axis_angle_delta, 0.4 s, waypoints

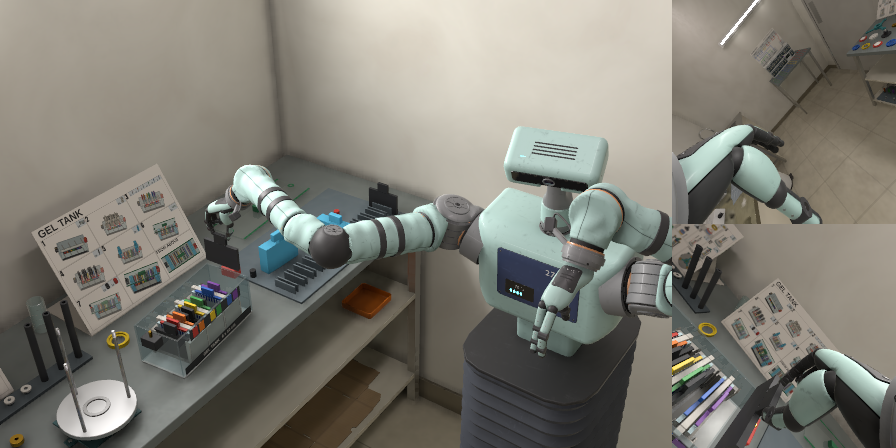R 307 -742 1108, 1 -8 -100, 15 -98 9, 19, tips 13 17 104, 12 61 105, 5 38 53. L 454 188 1352, 0 0 -100, -100 0 0, 81, tips 13 10 103, 18 -89 104, 3 -90 105. Base. Camera 1420 576 2203, -64 -55 -54, -62 78 -4

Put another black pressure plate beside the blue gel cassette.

right position: 6.9 -0.5 -1.1; rotation: -0.52 -0.37 0.77 0.7; gripper: 0.4; thumb: 0.1 1.2 -0.2; index: 0.1 -1.1 -0.2; middle: 0.0 0.0 0.0
left position: 0.0 0.0 0.0; rotation: -0.20 0.98 -0.03 0.1
base: 0.0 0.0 0.0
